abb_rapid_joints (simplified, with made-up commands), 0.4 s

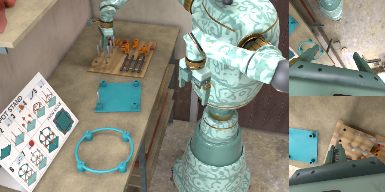R joints 105 80 -119 97 -114 73 0, 434 -493 156, 18 0 -98, -3 -100 -1, 12. L joints 147 60 -120 131 154 -107 111, 312 252 379, 0 0 -100, -23 97 0, 110. Torso joints 418. Base. Camera 807 1109 1228, -26 -71 -66, -93 37 -4
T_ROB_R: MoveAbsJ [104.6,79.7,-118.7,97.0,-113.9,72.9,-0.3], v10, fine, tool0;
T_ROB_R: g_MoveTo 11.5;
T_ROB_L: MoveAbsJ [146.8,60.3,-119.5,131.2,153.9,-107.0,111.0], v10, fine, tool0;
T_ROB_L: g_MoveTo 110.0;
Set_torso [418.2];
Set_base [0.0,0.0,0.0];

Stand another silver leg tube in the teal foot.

T_ROB_R: MoveAbsJ [101.4,69.8,-116.3,100.7,-117.0,72.9,14.3], v300, fine, tool0;
T_ROB_R: g_MoveTo 0.0;
T_ROB_L: MoveAbsJ [146.9,60.3,-119.5,131.2,153.9,-107.0,111.1], v10, fine, tool0;
Set_base [-0.1,0.0,0.0];
